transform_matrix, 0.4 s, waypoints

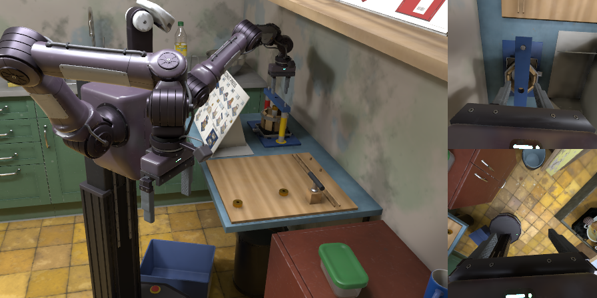R 407 -303 345, 0 -1 -100, 0 -100 1, 110. L 155 797 228, 1 -1 -100, -72 -69 0, 48. Base. Camera 863 -865 842, -45 77 -46, 85 53 5
right matrix: 1.000 0.001 -0.003 0.407 0.001 -1.000 -0.009 -0.303 -0.003 0.009 -1.000 0.345; gripper: 0.110
left matrix: 0.690 -0.724 0.007 0.155 -0.724 -0.690 -0.013 0.797 0.015 0.004 -1.000 0.228; gripper: 0.048
base: 0.000 0.000 0.000

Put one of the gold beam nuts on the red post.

right matrix: 1.000 0.000 -0.002 0.405 0.000 -1.000 0.001 -0.315 -0.002 -0.001 -1.000 0.343
left matrix: 0.690 -0.724 0.007 0.153 -0.724 -0.690 0.000 0.787 0.005 -0.005 -1.000 0.237
base: -0.034 -0.090 -0.126
